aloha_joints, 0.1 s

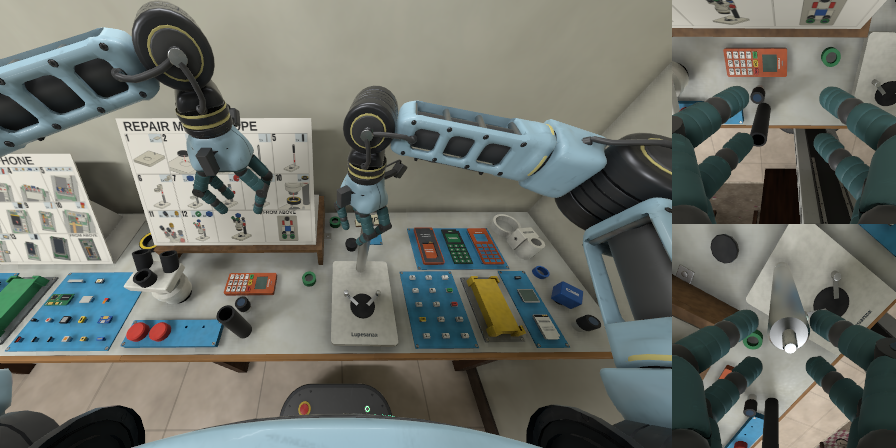R joints 98 27 -87 102 -80 96 43, 421 -50 1009, -3 -1 -100, -83 -55 3, 32, tips 19 -24 131, 19 25 131, -19 24 131, -19 -24 131. L joints 114 47 -91 108 -69 100 -28, 423 169 1087, 0 0 -100, 0 -100 0, 45, tips 19 31 131, 19 -30 131, -19 -30 131, -19 30 131. Torso joints 674. Base. Head 0 50. Camera 131 1 1369, 64 0 -77, 0 -100 0
[1.990, 0.829, -1.595, 1.888, -1.210, 1.750, -0.482, 0.40, 0.019, 0.031, 0.131, 0.019, -0.030, 0.131, -0.019, -0.030, 0.131, -0.019, 0.030, 0.131, 1.709, 0.469, -1.514, 1.787, -1.401, 1.677, 0.747, 0.29, 0.019, -0.024, 0.131, 0.019, 0.025, 0.131, -0.019, 0.024, 0.131, -0.019, -0.024, 0.131, 0.674, 0.000, 0.000, 0.000, -0.001, 0.872]

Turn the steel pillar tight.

[1.990, 0.829, -1.595, 1.888, -1.210, 1.750, -0.482, 0.40, 0.019, 0.031, 0.131, 0.019, -0.031, 0.131, -0.019, -0.031, 0.131, -0.019, 0.031, 0.131, 1.700, 0.494, -1.501, 1.838, -1.416, 1.696, 0.170, 0.29, 0.019, -0.025, 0.131, 0.019, 0.025, 0.131, -0.019, 0.023, 0.131, -0.019, -0.023, 0.130, 0.673, 0.000, 0.000, 0.000, -0.003, 0.871]
